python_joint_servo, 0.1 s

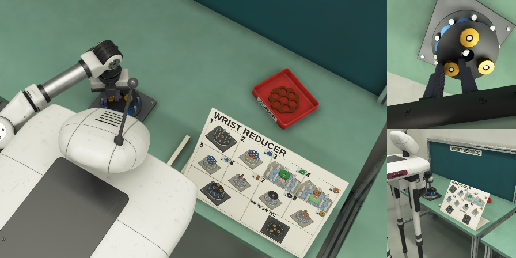R joints -106 96 76 129 77 97 117, 514 237 98, 0 0 -100, 62 -78 0, 24. Torso joints 595. Base. Camera -302 -385 1791, 44 18 -88, 50 -86 7
arm.servo_j([-1.850, 1.677, 1.333, 2.246, 1.337, 1.686, 2.044])
arm.gripper.move(0.024)
torso.move(0.595)
base.move(0.000, 0.000, 0.000)

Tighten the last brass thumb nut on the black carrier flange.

arm.servo_j([-1.843, 1.646, 1.317, 2.243, 1.351, 1.720, 2.433])
arm.gripper.move(0.000)
